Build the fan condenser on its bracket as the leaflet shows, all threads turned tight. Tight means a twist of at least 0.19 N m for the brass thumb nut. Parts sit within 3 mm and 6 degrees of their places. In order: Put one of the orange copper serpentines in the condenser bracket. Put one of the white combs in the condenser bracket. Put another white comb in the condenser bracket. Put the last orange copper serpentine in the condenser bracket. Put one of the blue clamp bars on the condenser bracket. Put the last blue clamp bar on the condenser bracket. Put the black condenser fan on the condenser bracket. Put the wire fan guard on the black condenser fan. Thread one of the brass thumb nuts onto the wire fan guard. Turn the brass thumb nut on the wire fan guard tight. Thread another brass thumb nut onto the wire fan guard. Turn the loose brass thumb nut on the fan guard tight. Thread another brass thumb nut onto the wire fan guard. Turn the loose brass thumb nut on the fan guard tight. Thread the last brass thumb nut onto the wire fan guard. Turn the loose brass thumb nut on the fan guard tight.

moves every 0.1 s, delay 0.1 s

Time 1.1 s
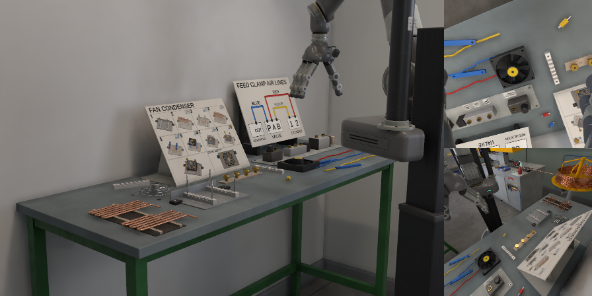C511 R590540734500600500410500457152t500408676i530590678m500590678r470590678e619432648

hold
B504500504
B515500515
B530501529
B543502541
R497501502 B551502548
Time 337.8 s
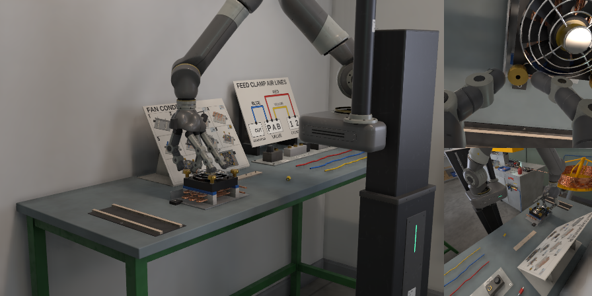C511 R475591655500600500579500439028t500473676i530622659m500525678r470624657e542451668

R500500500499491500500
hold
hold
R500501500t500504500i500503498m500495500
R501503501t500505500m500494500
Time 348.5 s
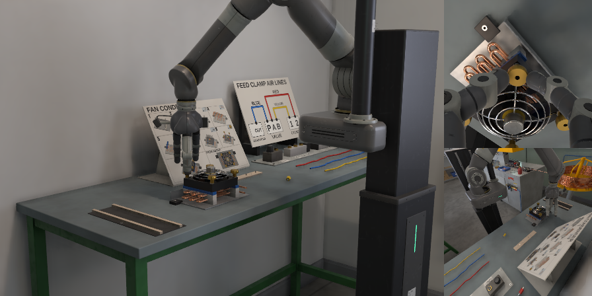C511 R475592655500600500502500600018t500478675i530604671m500519678r470613667e543459623

R500501500500551500500e500518473
R500501500500550500500
R500501500500550500500
R500501500500547499500
R500501500500529499500
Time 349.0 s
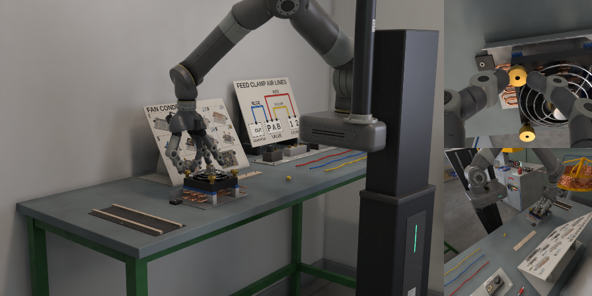C511 R475592655500600500585501553018t500478675i530604671m500520678r470613667e544468609

hold
hold
hold
R500500500500500500500t500501500m500497499
R500499500t500499500m500499500
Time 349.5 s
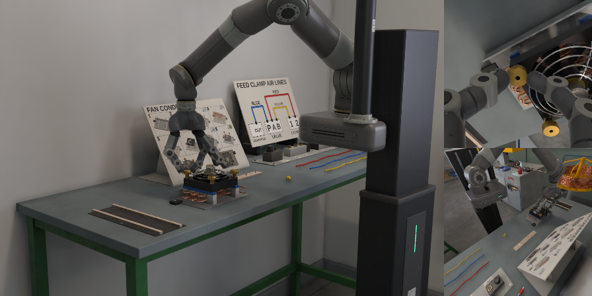C511 R475592655500600500596500530018t500479675i530604671m500520678r470613667e543471606

R500498500t500498500m500502500
R500498500500497500500t500497500m500503500
R500499500500480500500t500496500m500504500
R500499501500461500500i500506497m500504500r500503498
R500499501500453500500t500497500i500513492r500507494
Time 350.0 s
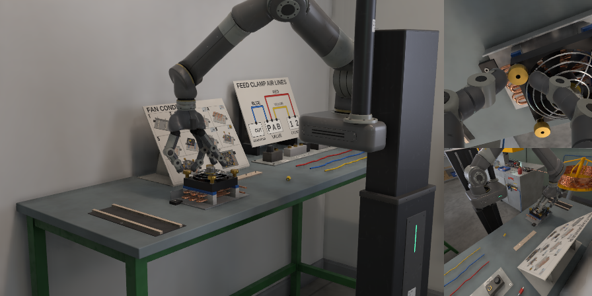C511 R475591655500600500587500549024t500475675i530604671m500523678r470613667e544469608

R501499500500453500500i500515490r500506495e501484519
R501500499500453500500i500512490r500509492
R500500500500453500500t500499501i500508493r500509492
R500499501500453500500i500505495r500509492
R501499500500453500500i500504497r500508493
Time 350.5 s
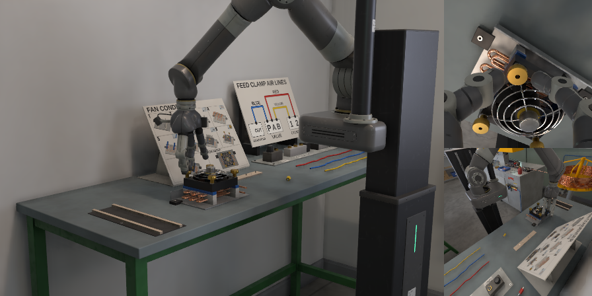C511 R475591655500600500522500598028t500473675i530621660m500525678r470618663e544460620

R501500499499453500500r500505496
R500500500499457500500r500505496e499493518
R500503501500474500500r500502498
R501506500500492500500
R500507500r500501499
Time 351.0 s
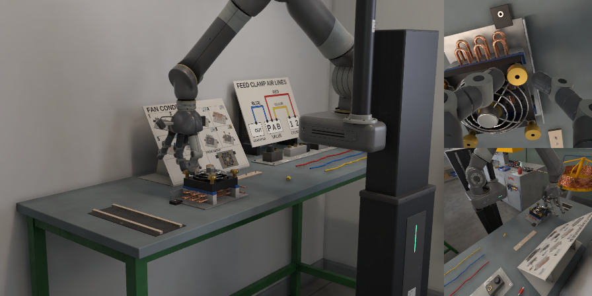C511 R475592655500600500445500584029t500472676i530625657m500525678r470623658e543456630

R500506501
R500504500r500503497
hold
hold
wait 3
Rt500507500m500493500r500502498
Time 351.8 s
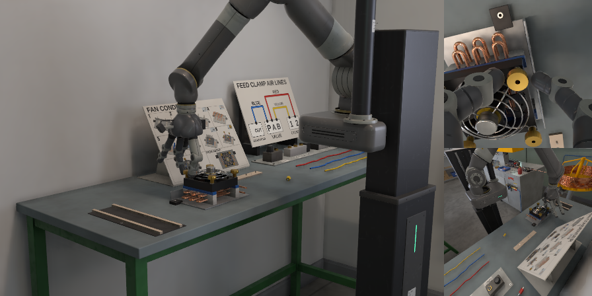C511 R475594655500600500446500584029t500472676i530625657m500525678r470622659e542457630

Rt500504499m500498499
Rt500509497i500498502m500487496r500500499
Rt500502500i500500499m500499500r500503497
Rt500510497i500498501m500485496r500502498
Rt500519493i500496504m500473489r500499500
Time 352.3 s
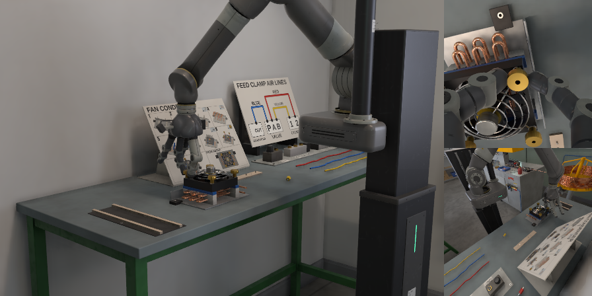C511 R475594655500600500446500584021t500476676i530622659m500521678r470619662e542457630

Rt500525489i500494505m500464482r500495504
Ri500493505r500494505
Rt500524489i500492506m500465482r500495503
Ri500492505r500496502
Ri500492505r500497502
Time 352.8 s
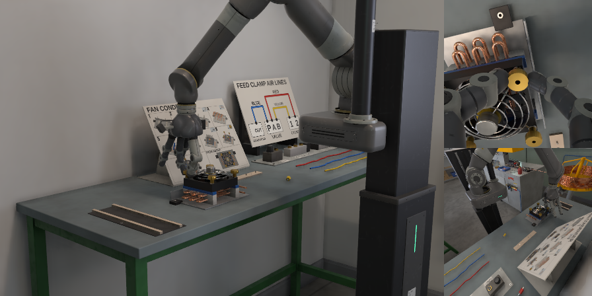C511 R475595655500600500446500584017t500478675i530613667m500519677r470612668e542457630

Rr500493504
R500499500500505500500i500493504r500492505
R500499500500518500500i500494504r500494503
R500499500500529500500i500494503r500495502
R500499500500532500500
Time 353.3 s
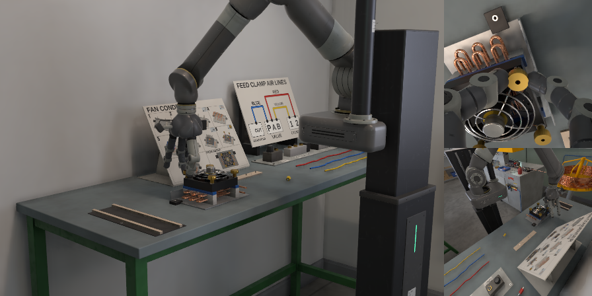C511 R475595655500600500463500593017t500478675i530602673m500519677r470602673e542458628

R500499501500532500500i500499500r500495502
R500499500500533500500i500498501r500494502
R500499500500528500500i500497501r500495502
R500499500500514500500
hold
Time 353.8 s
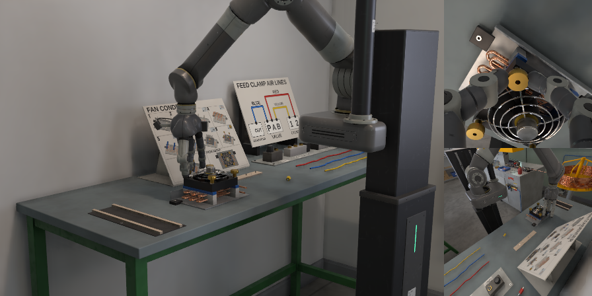C511 R475595655500600500518500598017t500478675i530597675m500519677r470595676e542461621

Ri500498501
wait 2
Rt500520492m500469486
Rt500509497m500487495
Rt500499500i500501500m500501500
Rt500498500m500502500
Rt500497500m500502500
Rt500497500m500502500
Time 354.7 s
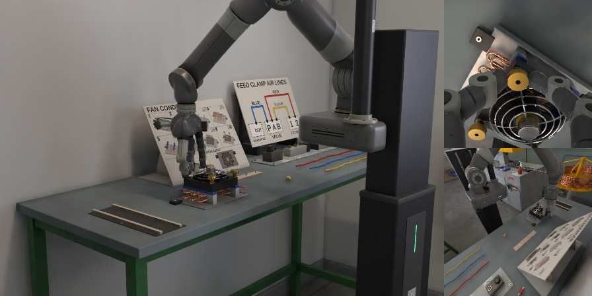C511 R475594655500600500519500598021t500477676i530596676m500522678r470594676e542462620

Ri500501499m500502500r500502499
hold
Rt500499500i500514492m500502500r500514493
Rt500499500i500520488r500517491
R501500501500499500500t500499500i500520487r500521488
R501500501500483500500t500499500i500516489m500501500r500517488
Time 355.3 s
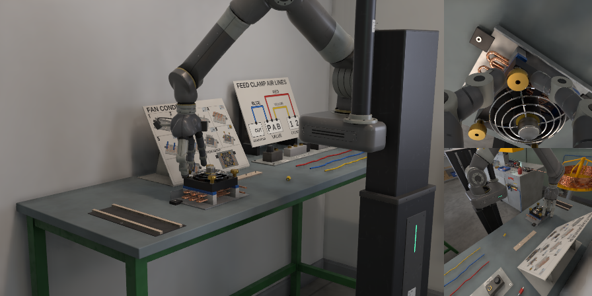C511 R475594655500600500519500598028t500473676i530610668m500525678r470608669e542462621

R500500500500463500500i500511492r500512491e499492516
R500500500499453500500i500507494r500506495
R500499500500452500500
R500499500500468500500i500502498r500503497
Ri500503497r500502498
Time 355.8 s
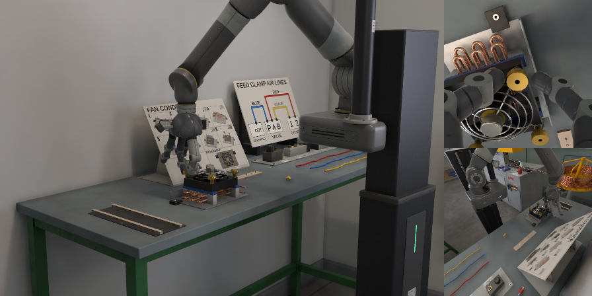C511 R475594655500600500454500589029t500473676i530621660m500525678r470623659e542457629

R500500500500499500500i500503497r500502498
Ri500505496r500504496
Rt500502500i500504496m500498500r500503497
Rt500511500m500489500
Rt500504499i500503497m500493498r500502498
Rt500512496i500500499m500482493r500499500
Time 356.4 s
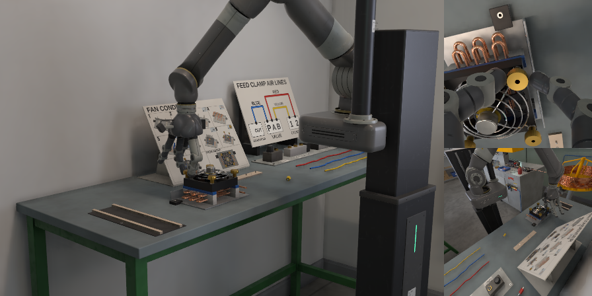C511 R475594655500600500446500584025t500475676i530621661m500523678r470621660e542457631

Rt500519491i500497502m500471485r500496503
Rt500523490i500494504m500466483r500494505
Rt500524490i500495504m500466483r500495504
Ri500497502r500496503
Ri500499501r500496503
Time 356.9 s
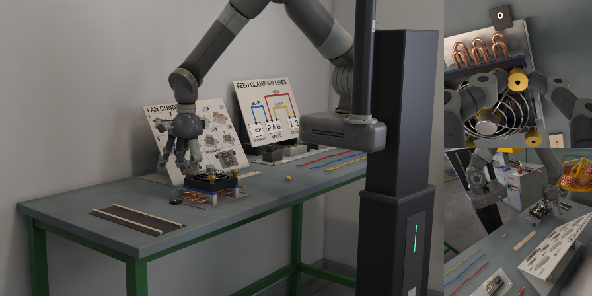C511 R475595655500600500446500584018t500478675i530610669m500520677r470613667e542457631

hold
R500499501500501500500i500497502r500497502
R500499501500511500500i500498501
R500499501500525500500e500505487
R500499500500532500500i500499501
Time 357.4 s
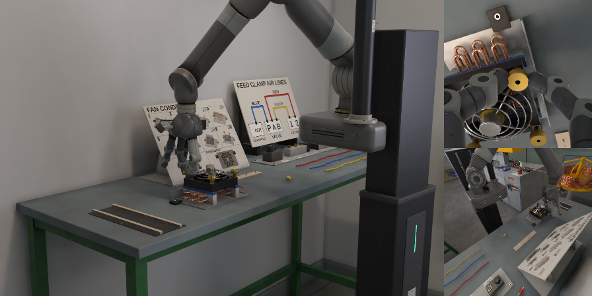C511 R475595655500600500452500588018t500478675i530607671m500520677r470608670e542457630

R500499500500534500500i500497502
R500499500500534500500
R500499500500532500500i500499500r500499500
R500499501500521500500
R500499501500508500500i500499500r500498501
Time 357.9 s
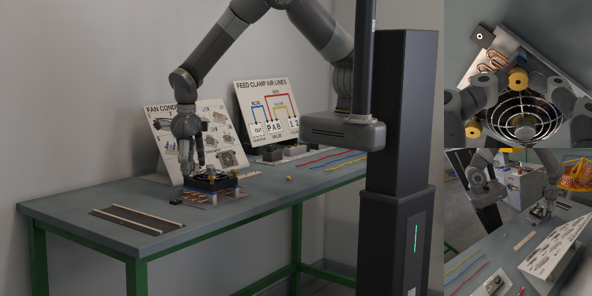C511 R475595655500600500516500599017t500479675i530604672m500519677r470607671e542461622

R500499501500502500500i500496502r500495503
Ri500494503r500494503
hold
Ri500496502
Ri500496502r500496502
hold
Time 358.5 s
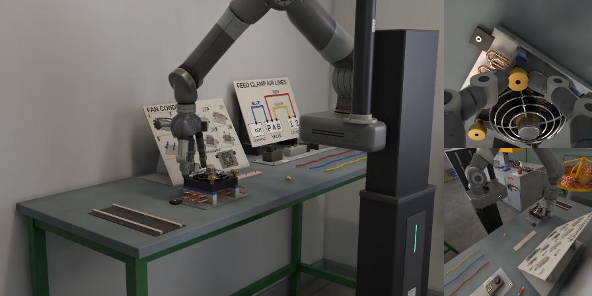C511 R475594655500600500519500598017t500479675i530598675m500519677r470600674e542461621

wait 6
Rt500522491i500499500m500468485r500499500
Rt500511496m500484494
Rt500499500i500501500m500500501r500501500
Rt500498500i500501500m500501500r500501500
Rt500498500m500503500
Rt500498499
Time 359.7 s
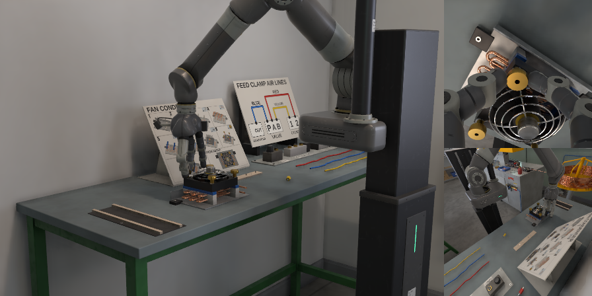C511 R475594655500600500519500598022t500475676i530597676m500521677r470597676e542461621

hold
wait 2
R500500500500487500500
R500500500500466500500e500493513
R500500500500454500500t500499501i500510494m500501500r500510494
R501500500500451500500i500516491m500502500r500515491
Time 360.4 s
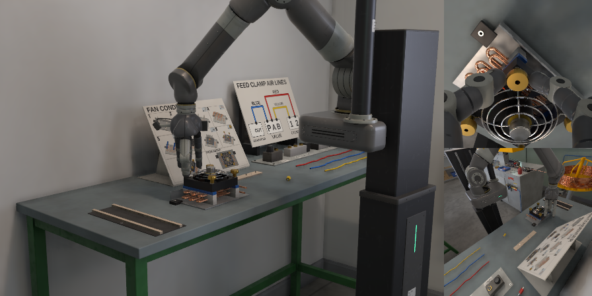C511 R475594655500600500495500600025t500474675i530597676m500523677r470597676e542460624

R500499500500464500500t500499501i500516490r500516490
R500499500499485500500i500515489r500516489
Rt500499500i500512491r500513490
R501500500500500500500i500511492m500501500r500510492
Rm500501501
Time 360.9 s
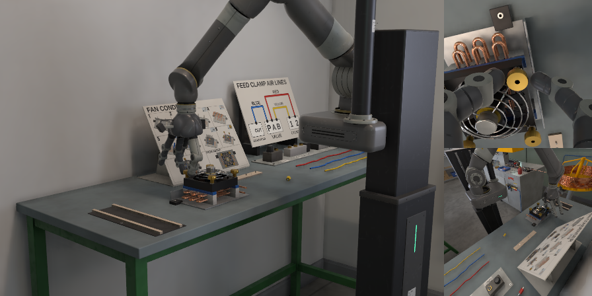C511 R475594655500600500446500584028t500473676i530617663m500524677r470618662e542457631

Rt500501500i500503497r500503497
Rt500509500m500492500
Rt500511500m500488500r500501499
Rt500502499m500495498
Rt500509496i500500499m500485493r500496504
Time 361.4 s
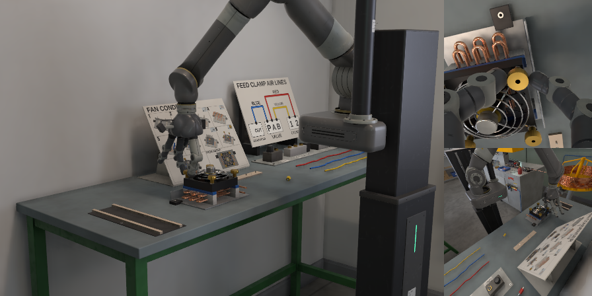C511 R475594655500600500445500584023t500476676i530622660m500522678r470624657e542457631

Rt500517492i500497503m500471486r500493506
Rt500523490i500494505m500465483r500493506
Ri500493505m500467483r500492506
Rt500523490i500493505m500466483r500492506
Ri500494504r500492506
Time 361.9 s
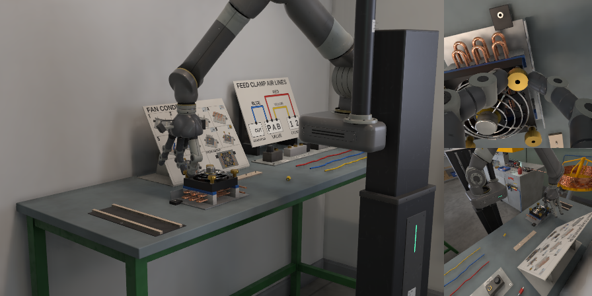C511 R475594655500600500446500584018t500478675i530616665m500519677r470617663e542457631

Ri500493505r500492505
R500499500500509500500i500493505r500492505
R500499500500523500500r500492505
R500499500500531500500i500500499r500492505
R500499500500533500500e501508482
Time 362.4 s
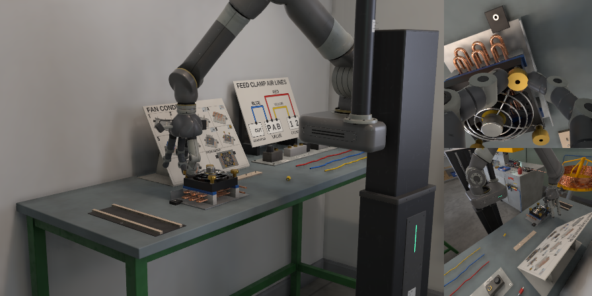C511 R475594655500600500455500589018t500478675i530607671m500519677r470606671e542458629

R500499500500533500500
R500499500500533500500
R500499500500524500500
R500499500500511500500
hold
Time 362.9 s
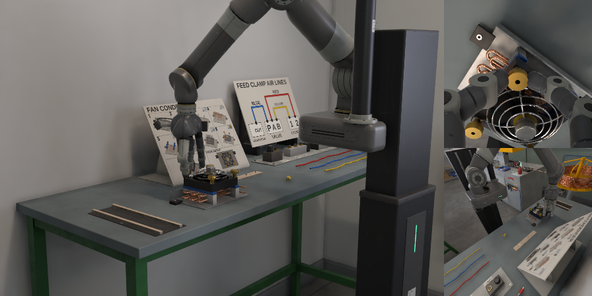C511 R475594655500600500516500599017t500478675i530602674m500519677r470600675e542461621

hold
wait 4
R500498500t500516494i500504497m500476490
Rt500505499i500501499m500492498
Rt500499500i500501500m500501500
R500499500t500498500m500502500
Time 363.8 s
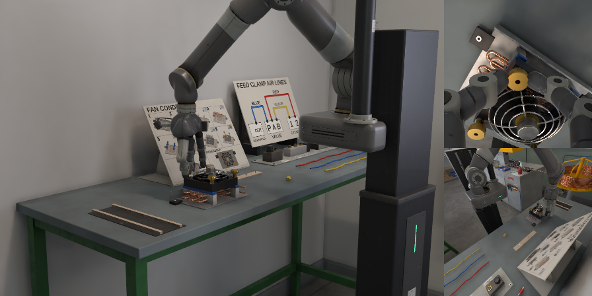C511 R475594655500600500518500598018t500478675i530600675m500520677r470600675e542462620

Rt500497499m500503499
Rt500496499i500503498m500504499r500502499
Rt500488500i500512492m500511500r500513492
Rt500490501i500516489r500519488
Ri500516489m500507501r500518487
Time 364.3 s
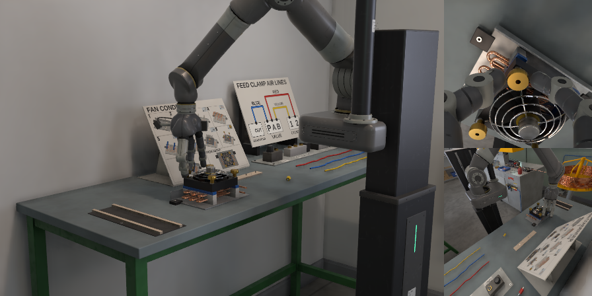C511 R475594655500600500519500598030t500472675i530604673m500526677r470602673e542462620

Ri500513490r500512491
Ri500506495r500508493
Ri500505496r500505495
R500497500i500503497
R500487500r500505496
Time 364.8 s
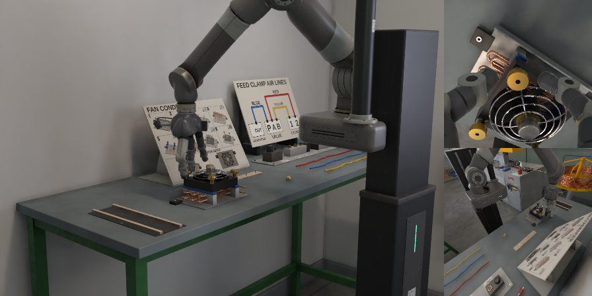C511 R475594655500600500519500598044t500465676i530622659m500533678r470621660e542462620

R502476500i500503497r500505496
R507466501i500505496
R514460501r500503497
R529460501i500503497
R542464502e545468508
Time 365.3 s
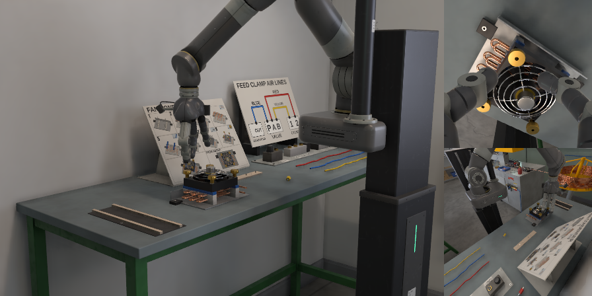C511 R478580655499600500519500598044t500465676i530624658m500533678r470624658e552453622

R546468502
R543473501
R533480501e536478523
R522487501e524485524
R510494501e511493513
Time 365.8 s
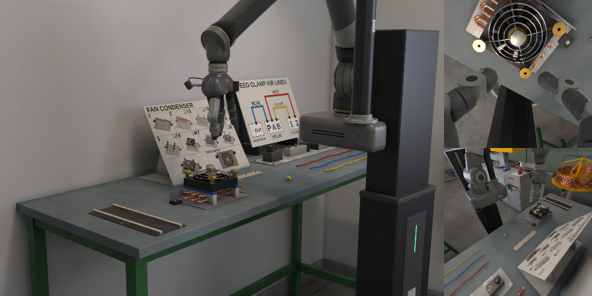C511 R498564656499600500519501598044t500465676i530625657m500533678r470625657e577436631

Re501499502
hold
hold
R495505494500493497500e488505496
R488513486500485495500e475510492
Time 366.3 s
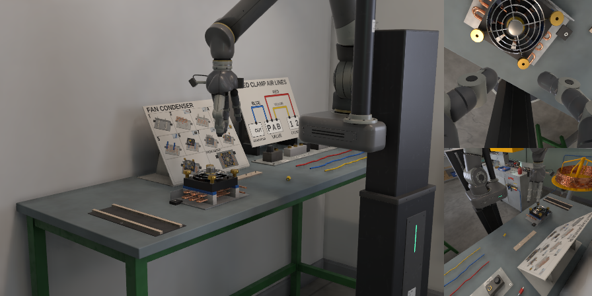C511 R502562656500600500519500598044t500465676i530625657m500533678r470625657e580434635

R482520480500478492500
R479524475500473491500
R479526473501471491500
R479526472502471491500
R478526472503471491500
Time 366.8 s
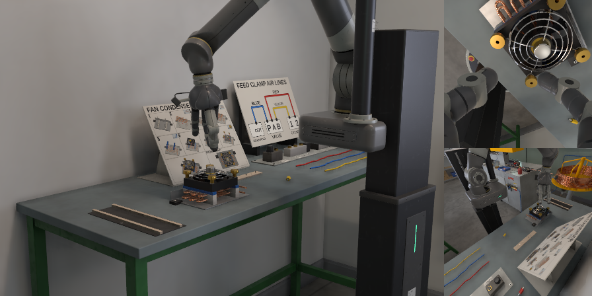C511 R493573645514599504475499597044t500465676i530625657m500533678r470625657e561445626

R479528473504471492500
R482533476504475493500
R485536480504479495500
R490538486503485497500
R494538491502491499500e487528484
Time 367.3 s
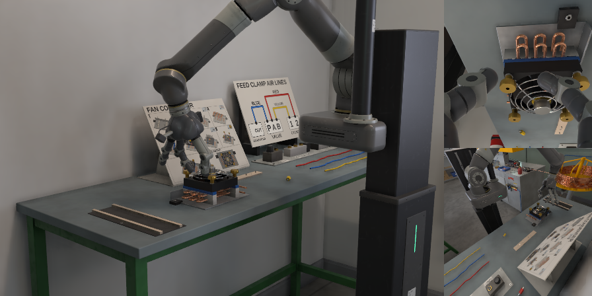C511 R483588632524595520434501575044t500465676i530625657m500533678r470625657e544464614

R497534497
R499528499
R500521501
R501515501
R502511501
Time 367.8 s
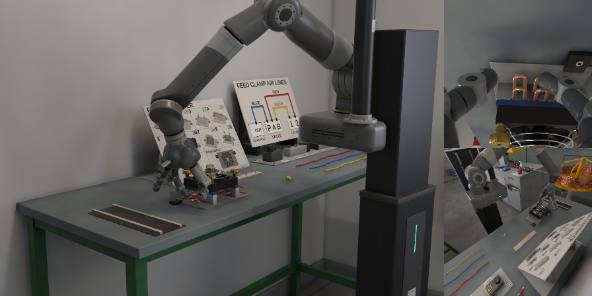C511 R481607629524594526425501567044t500465676i530625657m500533678r470625657e538477609

R502508502
R502505503
R502502503
R502500503
R502499503
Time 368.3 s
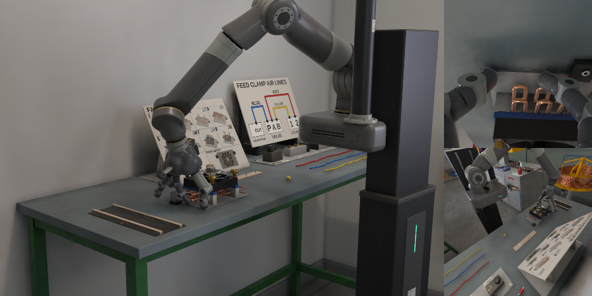C511 R481612630523594525426500567044t500465676i530625657m500533678r470625657e537478609

R503500503
R503500503m500501500
hold
hold
hold
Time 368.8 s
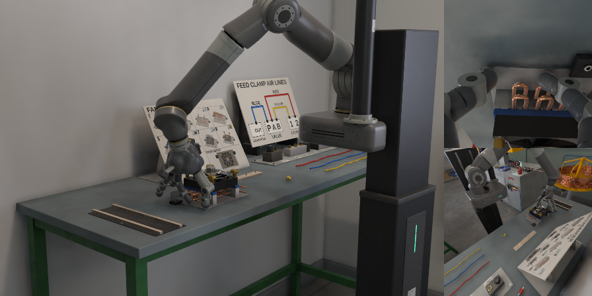C511 R482611631523594525426500567044t500465676i530625657m500533678r470625657e537477609

hold
R500501500500499500500
hold
R500501500500500500500m500502501
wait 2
R501501501
R502501502
R502501502m500503501
